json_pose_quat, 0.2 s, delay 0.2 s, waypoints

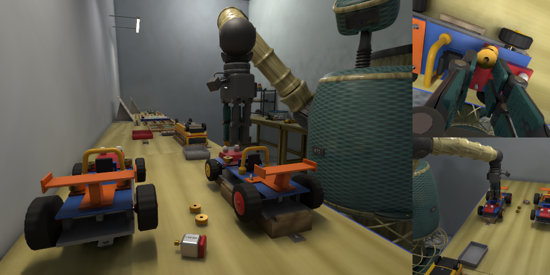R 569 154 152, -1 0 -100, 15 -99 0, 22. Camera 758 681 246, -21 -96 -18, -98 21 0
{"arm": {"position": [0.569, 0.154, 0.152], "rotation": [0.001, 0.997, 0.073, -0.004], "gripper": 0.022}}

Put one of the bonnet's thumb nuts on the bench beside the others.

{"arm": {"position": [0.656, 0.177, 0.122], "rotation": [-0.001, 0.997, 0.083, 0.003], "gripper": 0.011}}
